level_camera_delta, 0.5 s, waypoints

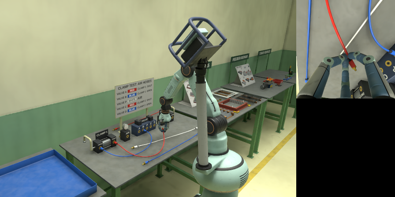R 149 851 1728, 0 100 3, -61 -3 79, 1, tips 0 -2 146, 11 9 146, -7 3 143. Base. Camera 932, 1 32 95, 100 -3 0

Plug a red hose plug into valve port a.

R380521492503438501521t500523484i473482479m522488483 B500500500
